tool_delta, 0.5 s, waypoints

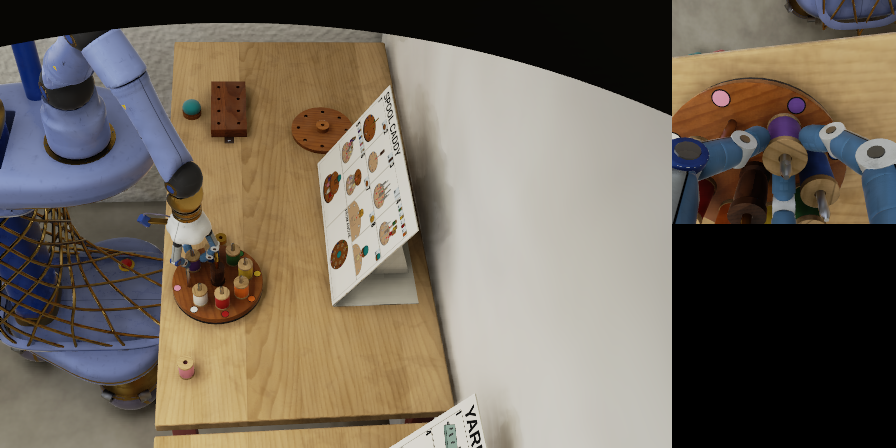R -204 1445 1056, 0 100 1, 51 -1 86, 26, tips 0 -20 146, 18 11 147, -20 11 146. Base. Camera 1512, 6 78 63, 100 -7 0

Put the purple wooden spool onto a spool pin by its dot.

R500500502501499500485t500510495i484493493m515493493 B500500500
